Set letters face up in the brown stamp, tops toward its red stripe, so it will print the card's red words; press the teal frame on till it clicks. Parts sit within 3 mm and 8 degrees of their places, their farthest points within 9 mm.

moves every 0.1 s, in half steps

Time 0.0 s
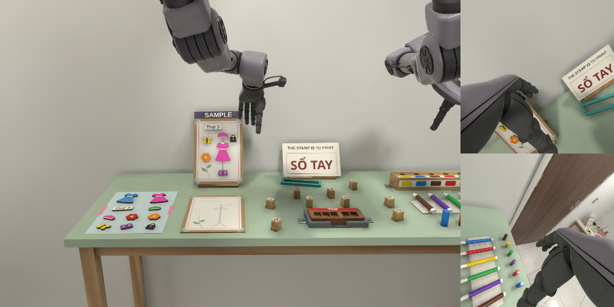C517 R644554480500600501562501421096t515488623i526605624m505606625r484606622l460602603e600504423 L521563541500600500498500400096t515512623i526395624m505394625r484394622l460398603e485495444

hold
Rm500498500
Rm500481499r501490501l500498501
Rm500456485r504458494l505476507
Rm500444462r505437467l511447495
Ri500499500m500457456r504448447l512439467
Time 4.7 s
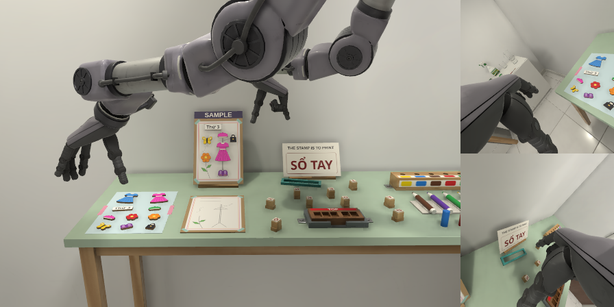C517 R531555528499600501595501530072t515488623i526605625m505544574r489540566l473537560e569504466 L431564434500600500593500463096t515512623i526395624m505394625r484394622l460398603e509495367

R500542498e500538500 L500542498e498538500
R500546500e498540500 L500546500e496538499
R500548500e498540500 L500548500e496538499
R500540500e500540500 L500540500e500540500
R500526500e502540502 L500526500e506542499
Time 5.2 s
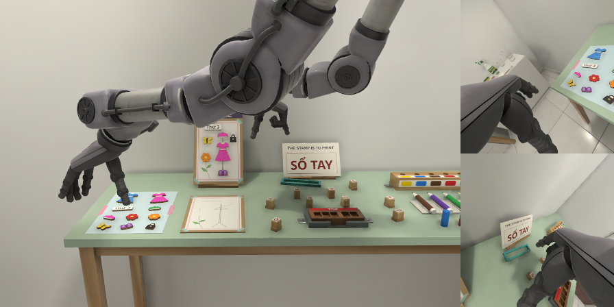C517 R531567527499600500595501530072t515488623i526605625m505544574r489540566l473537560e568515466 L431576434500600500593500463096t515512623i526395624m505394625r484394622l460398603e508506366

L500510500
hold
hold
L500502500
hold
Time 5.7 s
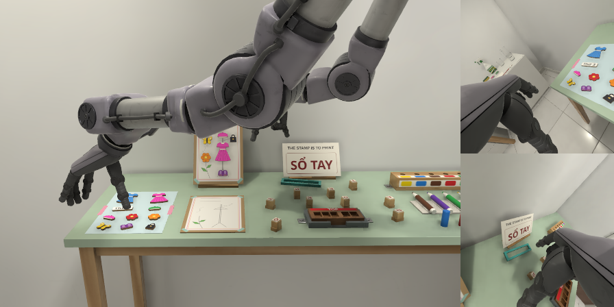C517 R531568528499600500595501530072t515488623i526605625m505544574r489540566l473537560e569518466 L431577434500600500593500463096t515512623i526395624m505394625r484394622l460398603e509509367

R502502498500496500500t500502501i500498501
R507502495500482502500t500507502i499493502r500500499
R512502490501466504500t500501500i500499500r500500499
R519504485501454504500t500502500i500499500r500499500
R521504481501446504500t500503500i500498500r500500501
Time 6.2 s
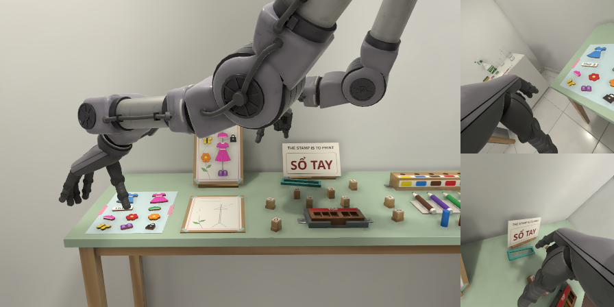C517 R533569526497600500586503551068t515490624i526602625m505544574r489540566l473537560e578521463 L431577434500600500593500463096t515512623i526395624m505394625r484394622l460398603e509509367

R523502483503442505500t500512503i499488503m500500499r500500499l500500499
R521502483503442505500t500500501i500499500m500500499r500501500l500501500
R521504483502442502500t500501500i500498499m500500501
R521504485502440502500t500498499m500500501r500500501
R518502487502442502500t500501499i500498499
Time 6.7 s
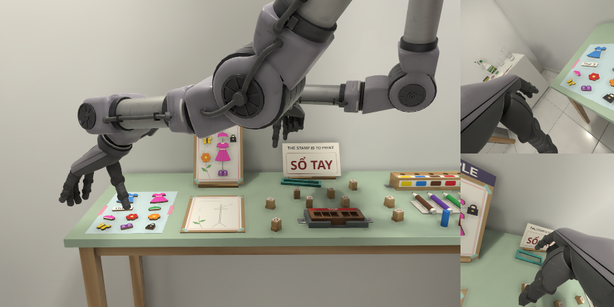C517 R539570521494600500546503589059t515496625i525596626m505544575r489540566l473538560e601522457 L431577434500600500593500463096t515512623i526395624m505394625r484394622l460398603e509509367

R518502487500442502500t500503499i500495500l500499500
R517502484500442500500t500504499i500494500
R517502484500442500500t500505500i500494500
R513502484498444500500t500506500i500495500
R512502486496442497500t500507500i500494500
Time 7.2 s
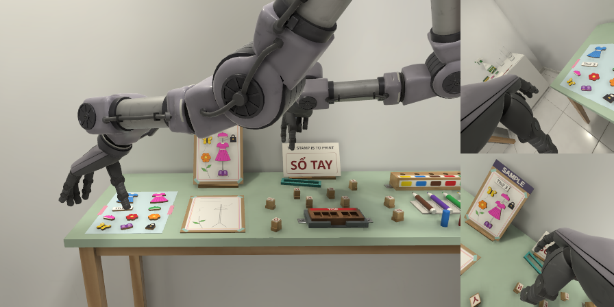C517 R543570517496600496492503600050t515502624i524589625m505544575r489540566l473537560e622515459 L431577434500600500593500463096t515512623i526395624m505394625r484394622l460398603e509509366

R513502484496442497500
R513502482496442497500t500505500i500495500
R511502482497442495500t500505500i500496500
R511502482495442495500t500505500i500495500
R511502482495444495500
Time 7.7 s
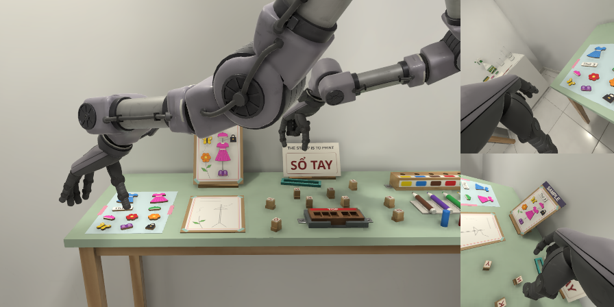C517 R547571511503600493441508580038t515510624i524581625m505544575r489540566l473537560e635501469 L431577434500600500593500463096t515512623i526395624m505394625r484394622l460398603e509509367

R513502482495444493500t500503500i500495500
R513502480493444493500t500503500
R511502480493442493500t500505500i500495500
R513504480493442493500t500503500i500496500
R513504480493444491500t500504500i500496500
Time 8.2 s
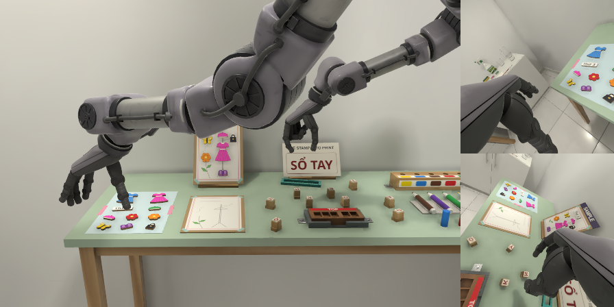C517 R551572506514599492408516537029t515515624i523575625m505544575r489540566l473537560e639487482 L431577434500600500593500463096t515512623i526395624m505394625r484394622l460398603e509509367

R513502480495444491500t500504500i500496500
R512502478495442493500i500496500
R512502476493442493500t500504500
R512502474493442493500t500504500
R515502472493442495500
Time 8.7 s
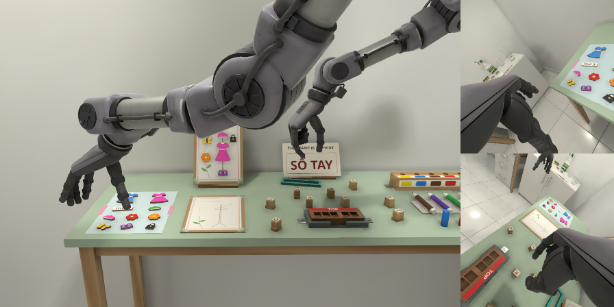C517 R555572499524597498404524483021t516520624i523570625m505544575r489540566l473537560e635481490 L431577434500600500593500463096t515512623i526395624m505394625r484394622l460398603e509509367

R519502473491442494500t500508499i499491498m500500499r500500499l500500499
R522502477490442496500t499499500i500501500l500501500
R525502482490442496500t499500500r500499500
R529502484490442496500i501505501r500500501l500500501
R533502485488442498500m500500501
